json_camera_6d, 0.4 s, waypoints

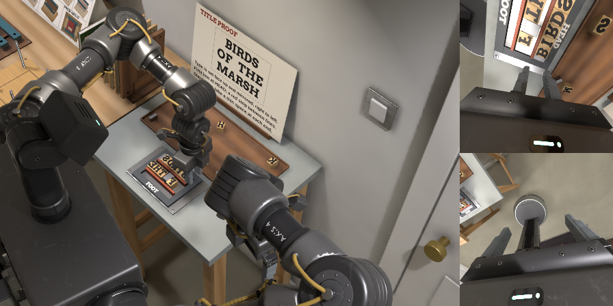R 38 186 1235, -1 61 79, 51 68 -52, 110. L -98 59 1770, -1 62 79, 59 -63 50, 29. Camera 2347, 1 -61 -79
{"right": {"position": [0.038, 0.186, 1.235], "rotation": [0.858, -0.399, 0.323, 0.513, 0.682, -0.521], "gripper": 0.110}, "left": {"position": [-0.098, 0.059, 1.770], "rotation": [-0.805, -0.473, 0.358, 0.594, -0.629, 0.502], "gripper": 0.029}}

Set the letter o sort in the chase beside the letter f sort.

{"right": {"position": [0.039, 0.186, 1.235], "rotation": [0.859, -0.397, 0.323, 0.512, 0.683, -0.521], "gripper": 0.110}, "left": {"position": [0.007, 0.068, 1.769], "rotation": [-0.937, -0.284, 0.203, 0.349, -0.734, 0.583], "gripper": 0.033}}
